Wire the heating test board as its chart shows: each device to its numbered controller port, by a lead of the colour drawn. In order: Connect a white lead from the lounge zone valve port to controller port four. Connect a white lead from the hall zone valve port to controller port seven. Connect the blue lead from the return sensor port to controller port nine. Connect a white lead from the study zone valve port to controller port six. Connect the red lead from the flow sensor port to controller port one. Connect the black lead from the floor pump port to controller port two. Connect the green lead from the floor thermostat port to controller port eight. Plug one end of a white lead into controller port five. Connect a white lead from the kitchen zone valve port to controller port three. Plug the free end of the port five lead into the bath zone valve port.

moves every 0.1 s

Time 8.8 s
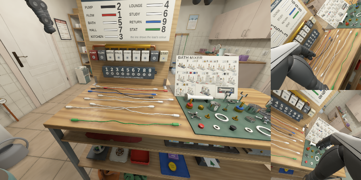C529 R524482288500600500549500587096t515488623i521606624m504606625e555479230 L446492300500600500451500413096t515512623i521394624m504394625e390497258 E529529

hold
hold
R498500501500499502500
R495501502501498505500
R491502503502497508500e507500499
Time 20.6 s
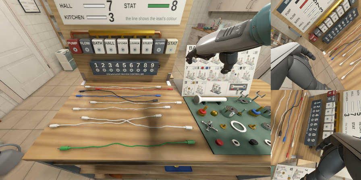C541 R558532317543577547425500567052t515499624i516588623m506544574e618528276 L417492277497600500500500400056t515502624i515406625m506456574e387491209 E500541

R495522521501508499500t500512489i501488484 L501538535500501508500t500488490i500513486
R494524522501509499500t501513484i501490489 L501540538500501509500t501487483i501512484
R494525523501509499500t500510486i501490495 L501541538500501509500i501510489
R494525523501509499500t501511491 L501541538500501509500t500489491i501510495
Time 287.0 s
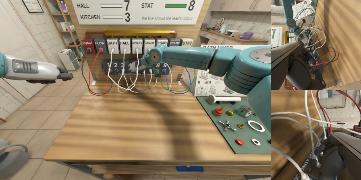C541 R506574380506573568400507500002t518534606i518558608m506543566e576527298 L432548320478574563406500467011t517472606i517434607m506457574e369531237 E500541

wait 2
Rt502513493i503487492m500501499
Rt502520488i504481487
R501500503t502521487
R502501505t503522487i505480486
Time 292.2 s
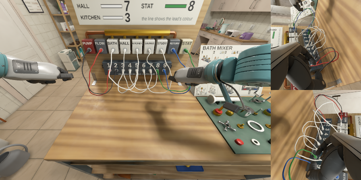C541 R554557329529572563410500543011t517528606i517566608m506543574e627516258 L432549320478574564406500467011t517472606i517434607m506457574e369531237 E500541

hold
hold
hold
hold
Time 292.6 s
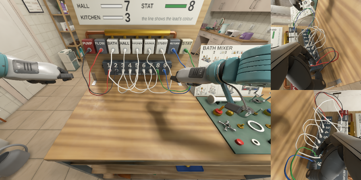C541 R555557328531572562410500544011t517528606i517566608m506543574e627516258 L432549320478574563406500467011t517472606i517434607m506457574e369531237 E500541

R491502503500496500500
R480503507500492501500t500503499i500498499m500500499
R467505513499487501500t500501500i500499500m500501500
R458507517499483500500t500502499i500498499m500500499
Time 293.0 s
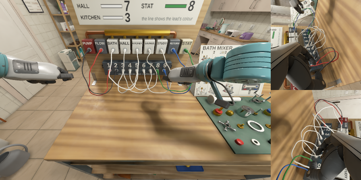C541 R545559332522573565405500532010t517529606i518565607m507543574e624515263 L432549320478574563406500467011t517472606i517434607m506457574e369531237 E500541

R455508519499481500500t501504499i501496499m500500497e475493530
R457508522499482500500t501500500i500500501m500500501e473493529
R464509529499486499500t500499501i500501501m500500501e470494529
R471510535500490498500e469497528
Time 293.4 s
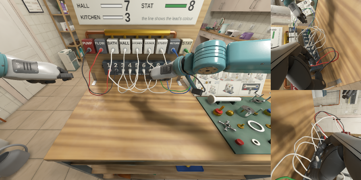C541 R528562343508574567401502510009t518530606i518564608m507543574e612512275 L432548320478574563406500467011t517472606i517434607m506457574e369531237 E500541

R476510539500493497500e467499527
R478509540500494497500
R477508538500495498500
R476508535501496498500
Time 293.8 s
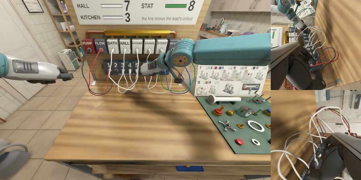C541 R518566359505574567400506502009t517530607i518565608m507543574e599513286 L432549320478574563406500467011t517472606i517434607m506457574e369531237 E500541

R475506530
R474505526
R474504523
R474504522e469509512
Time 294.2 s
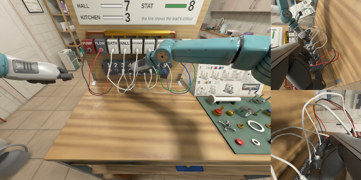C541 R507568369505573568400507500009t517530607i518565608m507543574e585518294 L432549320478574563406500467011t517472606i517434607m506457574e369531237 E500541

R476504519e470508510
R478503516e473508508
R480504513
R481504512
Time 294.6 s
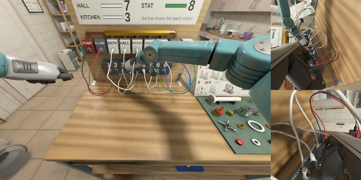C541 R499569375505573568400507500009t517530607i518565608m507543574e573522298 L433548320478574563406500467011t517472606i517434607m506457574e369531237 E500541

R484503510500500500500
R489502507
R494501504
R498500501
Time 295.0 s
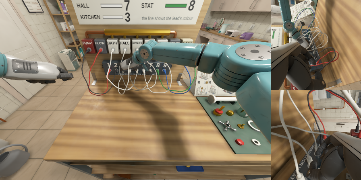C541 R494570378505574568400507500009t517530607i518565608m507543574e567525299 L432548320478574563406500467011t517472606i517434607m506457574e369531237 E500541

hold
hold
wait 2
R501504502
R501508504
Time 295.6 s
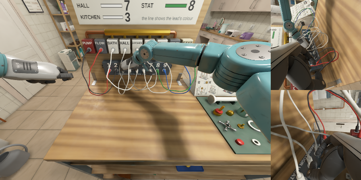C541 R494571378505573568400507500009t517530607i518565608m507543574e567525299 L432548320478574563406500467011t517472606i517434607m506457574e369531237 E500541

R501510505
R501509504t500503500i500497500
R501506503t500505500i500495500
Ri500495500
